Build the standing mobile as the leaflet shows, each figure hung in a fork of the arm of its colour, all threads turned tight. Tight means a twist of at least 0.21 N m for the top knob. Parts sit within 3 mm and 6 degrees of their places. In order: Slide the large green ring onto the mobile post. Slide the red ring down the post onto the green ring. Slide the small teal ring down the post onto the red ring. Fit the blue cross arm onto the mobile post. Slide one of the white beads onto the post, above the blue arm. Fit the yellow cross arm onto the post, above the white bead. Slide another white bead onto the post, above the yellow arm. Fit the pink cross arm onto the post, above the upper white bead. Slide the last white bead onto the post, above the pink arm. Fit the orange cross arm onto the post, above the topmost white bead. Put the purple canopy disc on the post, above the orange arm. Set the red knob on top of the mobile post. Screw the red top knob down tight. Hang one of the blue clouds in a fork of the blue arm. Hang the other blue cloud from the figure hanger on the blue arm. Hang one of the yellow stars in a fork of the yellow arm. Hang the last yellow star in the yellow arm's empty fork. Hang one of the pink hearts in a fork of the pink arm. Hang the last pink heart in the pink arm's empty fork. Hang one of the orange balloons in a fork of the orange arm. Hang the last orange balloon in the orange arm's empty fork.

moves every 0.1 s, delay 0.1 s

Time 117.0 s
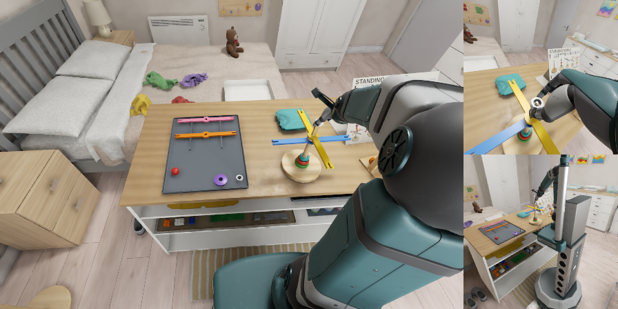C550 R577621386473590535576498565014t515526624i515567625m507544567e545535273 E495550

R500520500
R500523500
R500523500
R500519500
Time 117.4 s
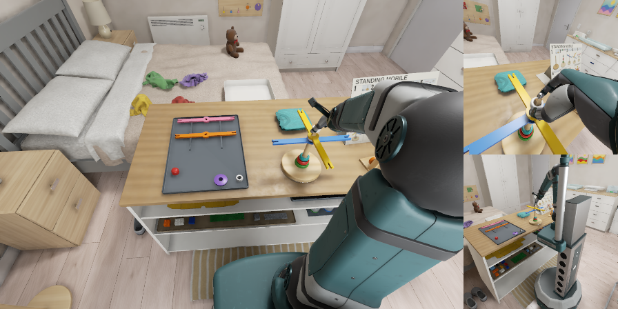C550 R577630386473590534576498565014t515526624i515567625m507544567e546535277 E495550

R500512500t500504499i500496499
R500507500t500501500i500499500
Rt500499500i500501500
Rt500497500i500503500
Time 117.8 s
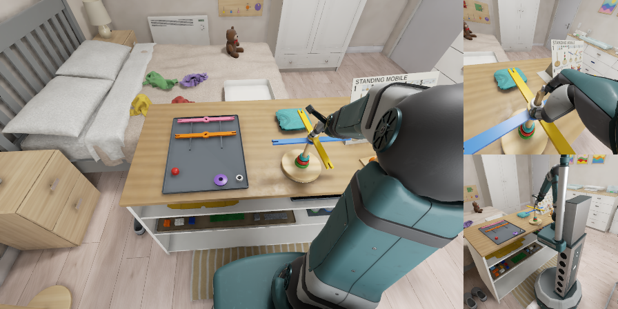C550 R577634386473590535576498565015t515526624i515567625m507544567e547536280 E495550

Rt500495500i500505500
Rt500494500i500506500m500500502
Rt500496500i500504500m500499505
Rm499500506
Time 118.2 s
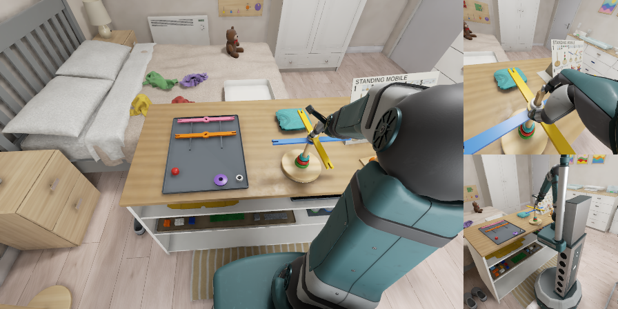C550 R577634386473590534576498565023t515521624i515573625m507544568e547536281 E495550

Rm499500505
hold
hold
R506492492500502500500m500500501
R512485484500503500500
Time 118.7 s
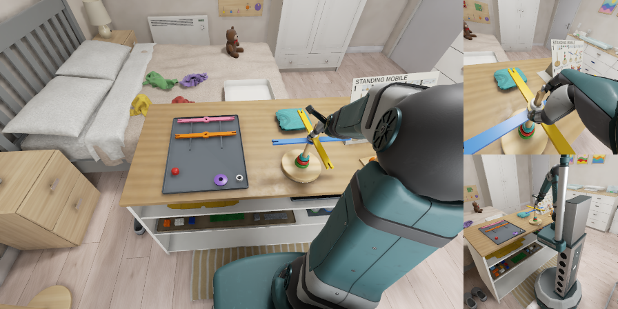C550 R577634386473590534576498565024t515520624i515574625m506544573e547536281 E495550

R513482476498502497500
R512485472495498495500t500494500i500506500
R507493466492493492500
R502501459490490490500
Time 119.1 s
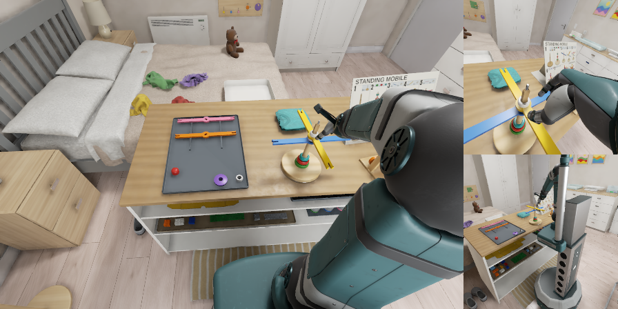C550 R582628377477592532577497564026t515519624i515575625m506543574e544535271 E495550

R498507452488488490500
R497509451488488490500
R497509459489489491500
R498509470491490493500
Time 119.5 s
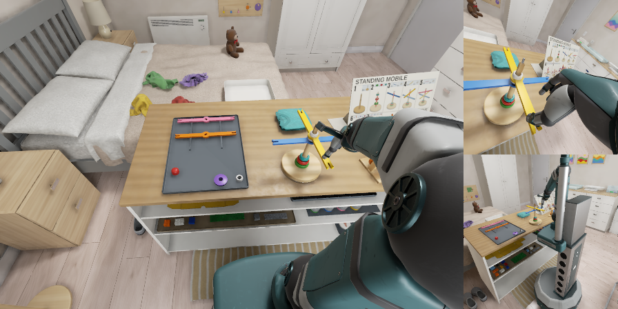C550 R582630359486598516566497575033t515514624i515580625m506544574e539535259 E495550

R499513484494493495500
R500517493496495498500
R499514498
R497508499499499500500
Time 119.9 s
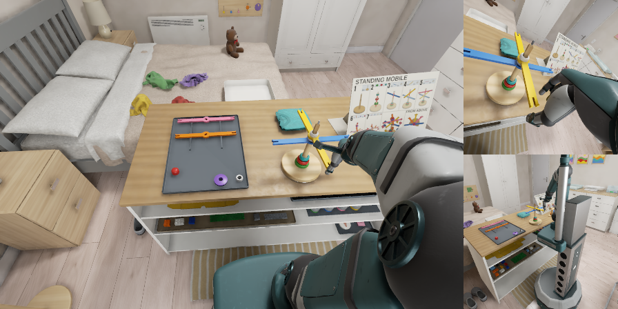C550 R581636350493600506557500582033t515514624i515580625m506544574e537535256 E495550

R495503499500499500500
R496501499
R497500500
hold
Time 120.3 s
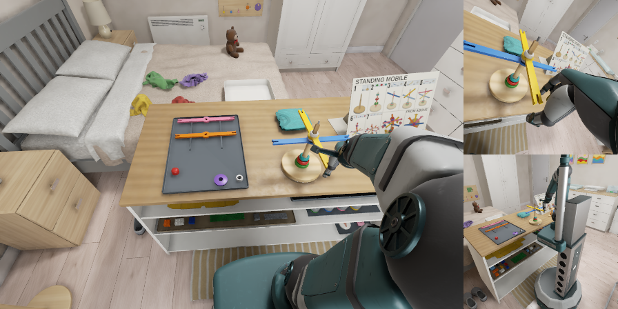C550 R580638349493600505556500583033t515514624i515580625m506544574e537535257 E495550

hold
hold
R502491501
R502482502
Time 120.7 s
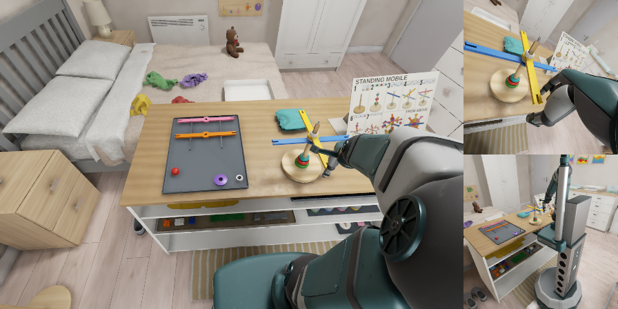C550 R579638349492600505556500583033t515514624i515580625m506544574e537535257 E495550

R494476509502499501500
R482477518504498502500
R471481529506496503500
R464487536507495504500
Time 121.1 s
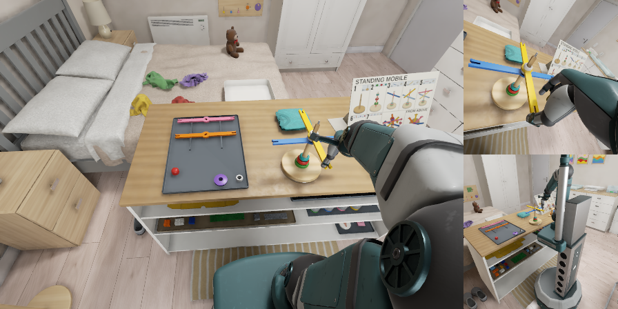C550 R575628355491599508554498584033t515514624i515580625m506544574e536535253 E495550

R459495540508495506500
R457503541508495506500
R456509541508496507500
R457513540508496507500
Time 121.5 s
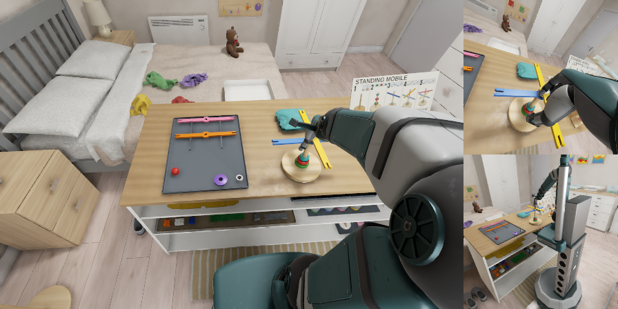C550 R560627371483597517548493587033t515514624i515580625m506544574e540535259 E495550

R457515540508497508500
R458516540507497508500
R458518540507498508500
R458519539506498509500
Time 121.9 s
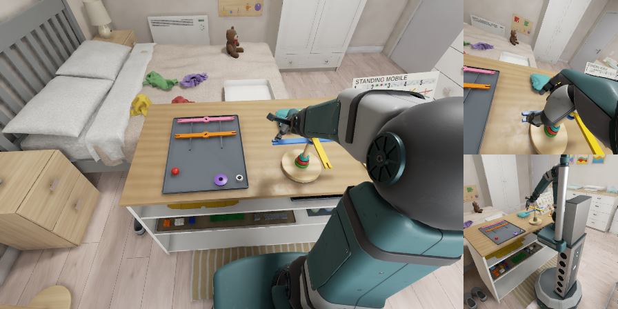C550 R543633387472593525546489588033t515514624i515580625m506544574e542535274 E495550

R458520538506499509500
R459520538506499509500
R459521538506499509500
R460521538505499509500
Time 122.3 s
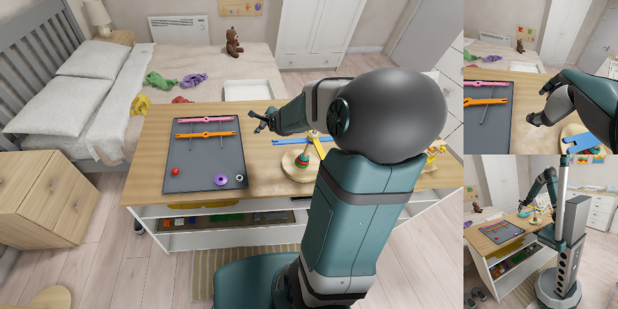C550 R527640403461587531545488588033t515514624i515580625m506544574e541539293 E495550

R460522539505500510500
R460522539505500510500
R461522538505500510500
R461522538504500510500
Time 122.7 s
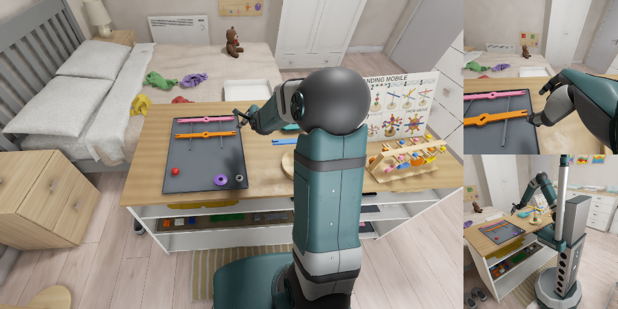C550 R510648419450579536546489588033t515514624i515580625m506544574e535548310 E495550

R462522538504501510500
R462523539504501511500
R462524538504501511500
R463524538504501510500
